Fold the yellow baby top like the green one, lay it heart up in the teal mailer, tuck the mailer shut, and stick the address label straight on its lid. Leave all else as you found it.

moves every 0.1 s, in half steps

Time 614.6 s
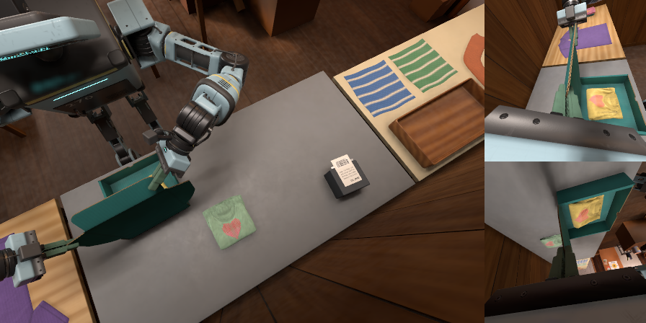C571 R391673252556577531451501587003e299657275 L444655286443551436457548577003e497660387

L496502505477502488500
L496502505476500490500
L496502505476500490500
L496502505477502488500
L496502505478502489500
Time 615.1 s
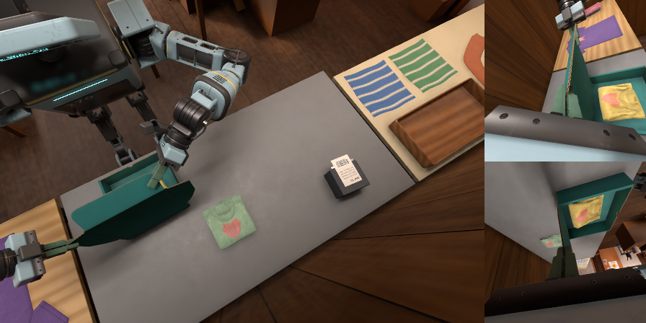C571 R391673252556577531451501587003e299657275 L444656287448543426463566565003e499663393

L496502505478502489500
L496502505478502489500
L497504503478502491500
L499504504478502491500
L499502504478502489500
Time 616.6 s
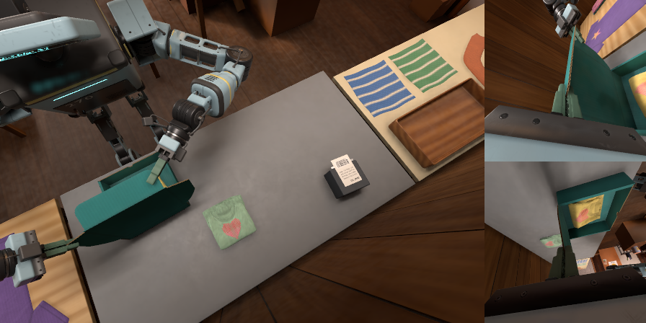C571 R391673252556576531451501587003e299657275 L443658289455520413483594531003e501671402

L500500500493500496500
L499502502487500494500
L499504502484500492500
L499502502484500492500
L499502502482502490500
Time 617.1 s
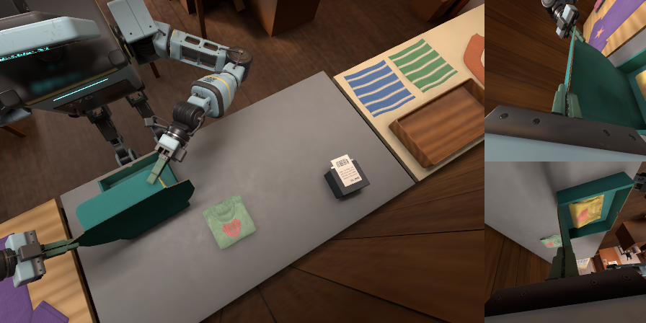C571 R391673252556577531451501587003e299657275 L443659289456515411488597522003e501673403

L499502502480502489500
L497504501480502491500
L497504503480500491500e499516510
L497504503478500489500
L497504501478502489500
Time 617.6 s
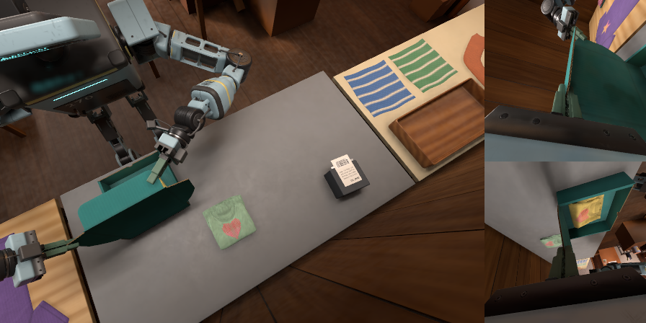C571 R391673252556577531451501587003e299657275 L443661289458504410497600505003e500678405

L499504502477502488500
L499504502477502488500
L497506501477502488500
L498504499477502488500
L498504499476502490500
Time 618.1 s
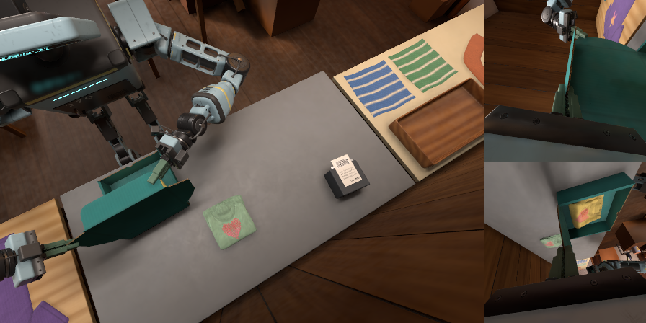C571 R391673252556577531451501587003e299657275 L443662289457491410509599486003e498684406

L500504500476502490500
L500506500477500488500
L500504500477500488500
L500504500476502490500
L500504500476502490500
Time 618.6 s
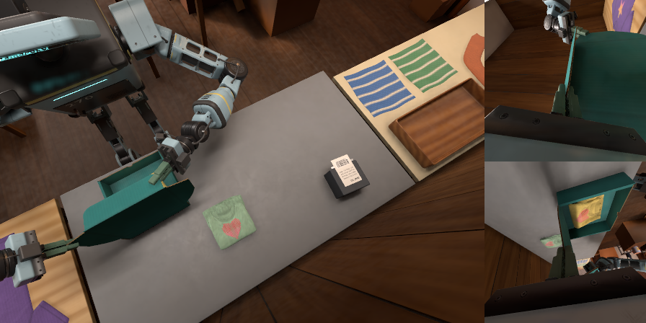C571 R391673252556577531451501587003e299657275 L443664288455478413519592467004e496690407

L500504500478500489500
L501504498480500489500
L501504498480502491500
L501504498480502491500
L501502498482500492500
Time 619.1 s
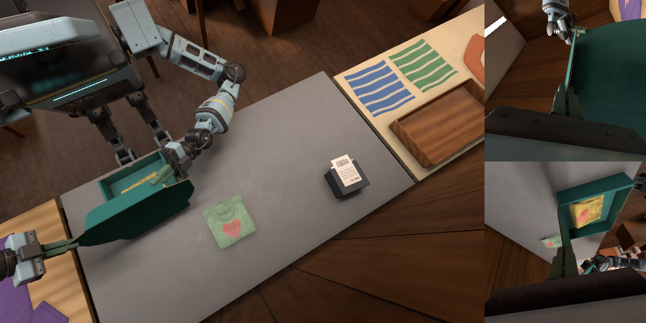C571 R391673252556577531451501587003e299657275 L443665288452468418528583452004e495693405

L501502498482500492500
L501502498483500494500
L500502500487502496500
L500500500491500497500
hold
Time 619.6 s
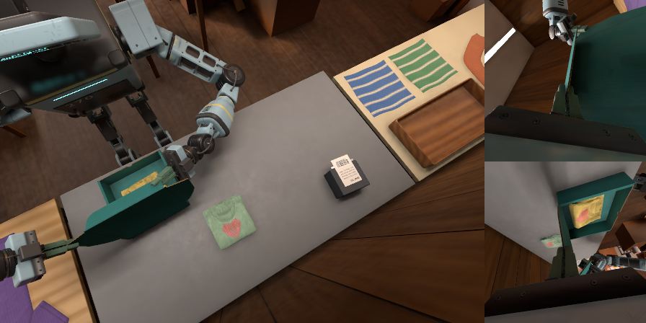C571 R391673252556577531451501587003e299657275 L443666288450463422533575443004e494695404

hold
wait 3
L500496500
hold
hold
hold
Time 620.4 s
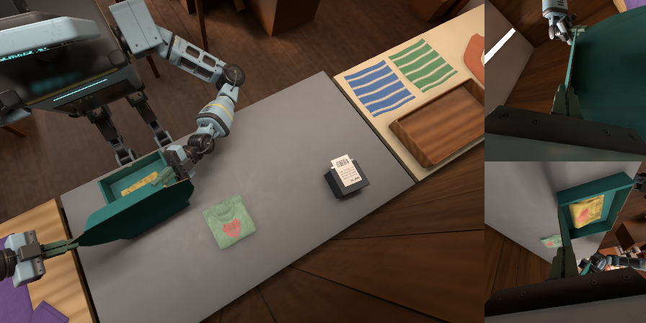C571 R391673252556577531451501587003e299657275 L443666287450463422534575443004e494695404

L500500500492502499500
L501500498489502496500
L501500498487500496500
L500500500485500495500
L500500500485500495500
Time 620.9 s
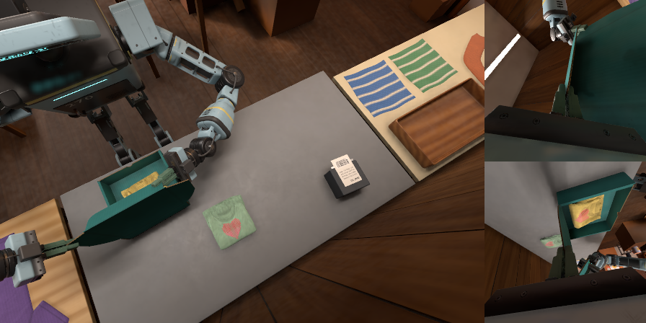C571 R391673252556577531451501587003e299657275 L444667287448459425537568437004e493695403

L501500498487500496500
L500498500496500501500
L499496502504502506500
L499494504509502509500
L499494504511502510500
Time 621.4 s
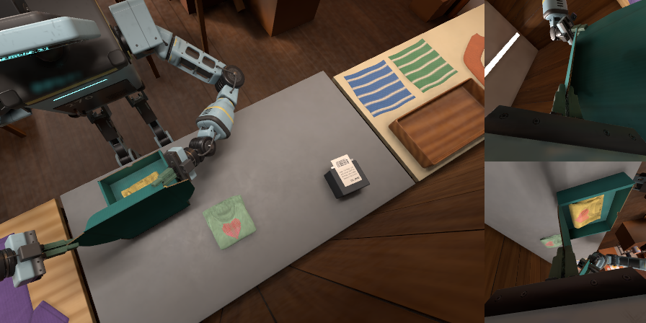C571 R391673252556577531451501587003e299657275 L444666287449460424535571439004e493695403

L497494503513502511500
L497494503515502511500
L496494505516502509500
L499494504518502510500
L499494504517502512500
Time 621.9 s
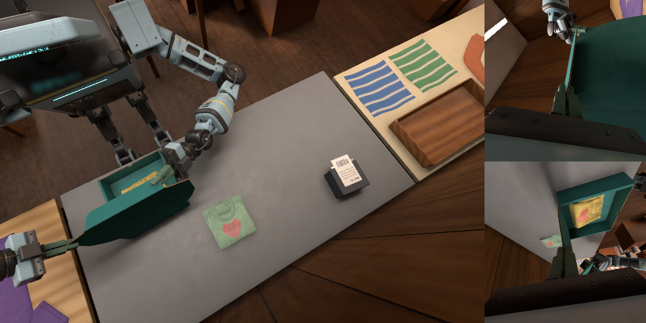C571 R391673252556576531451500587003e299657275 L443665288453469418528584453003e495693405

L499494504517502512500
L497494503516502509500
L497494503516502509500
L497494503516502509500
L499494504514502509500
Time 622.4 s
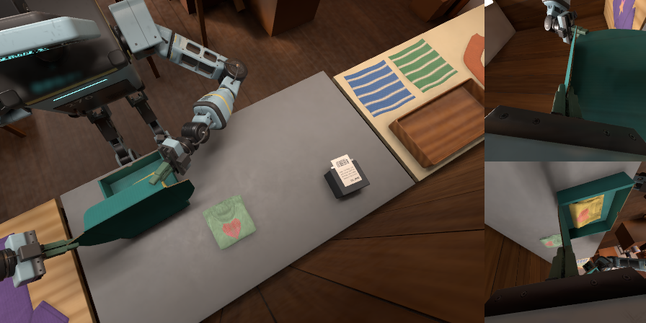C571 R391673252556576532451500587003e299657275 L443664288455479413520593468003e496691406

L499496504512504508500
L499496504510504508500
hold
hold
hold
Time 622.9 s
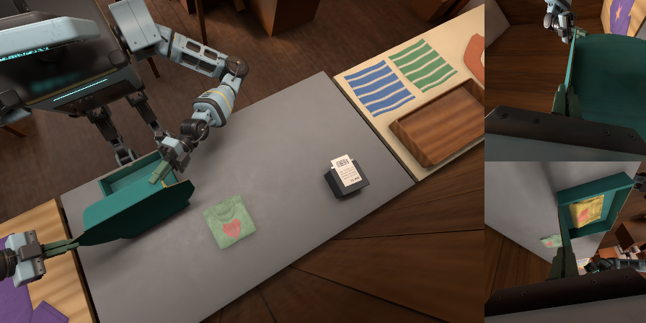C571 R391673252556576532451500587003e299657275 L443663289456483412515595474003e497688407

L497496501503502503500
L497496501510502508500
L499494502514502509500
L499494502518502510500
L499494502519502513500
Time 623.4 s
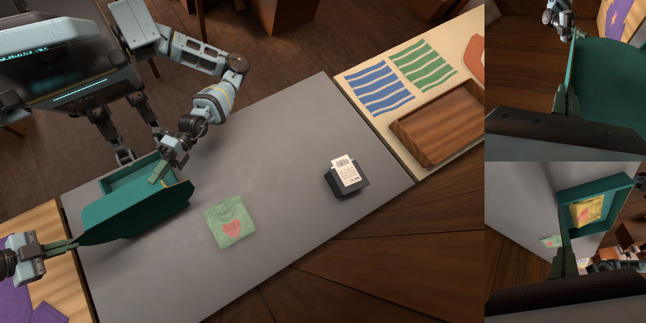C571 R391673252556576532451500587003e299657275 L443662289456492410508599487003e499684407

L499494502519502513500
L499494502519502513500
L499492502520500511500
L499492502520500511500e509464499
L500494500518502510500e507466498
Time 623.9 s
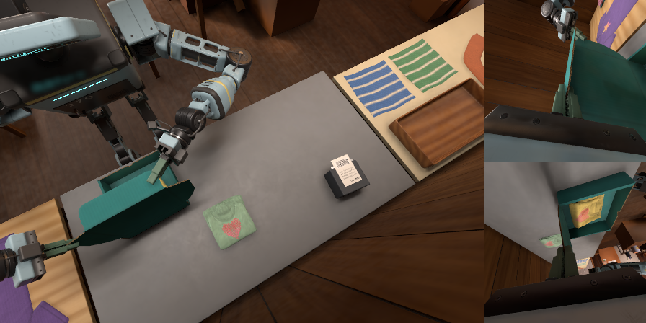C571 R391673252556576532451500587003e299657275 L443661289457504410498600506003e501676406

L500494500516502509500
L499496502514500509510
L499498502507500504506
hold
hold
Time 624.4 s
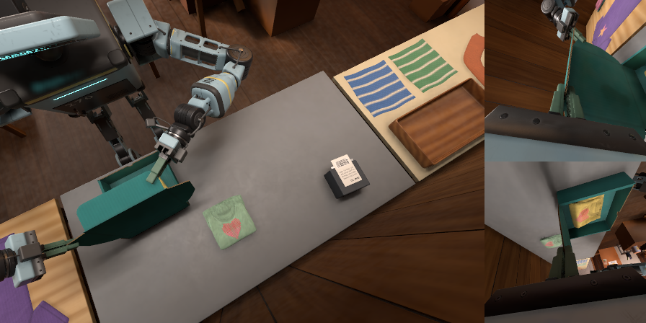C571 R391673252556577531451500587003e300657275 L442660289456509411493599514008e501673405

L500502500500500500511
hold
L500500500
hold
L502498501
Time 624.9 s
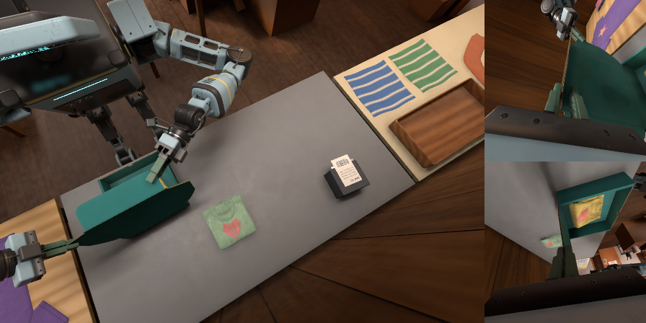C571 R391673252556577531451500587003e300657275 L442660289456509411493599514019e501673405

L504500508
L508500515
L510498520500500500503
L511498523500500500504
L513498525
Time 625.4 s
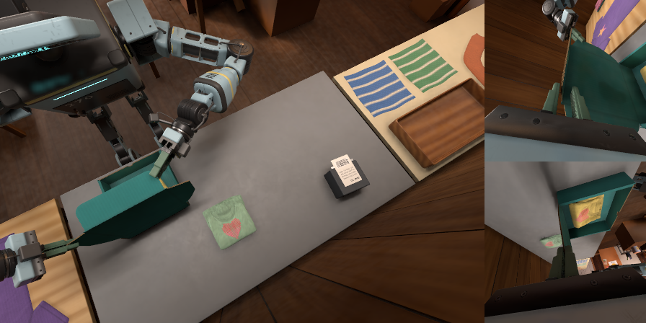C571 R391673252556577531451500587003e299657275 L445660294456509411493599514023e502671410

L511498525
L511498525e504482531
L512498521500500500504
L510498516501502498500
L506498513499504496500
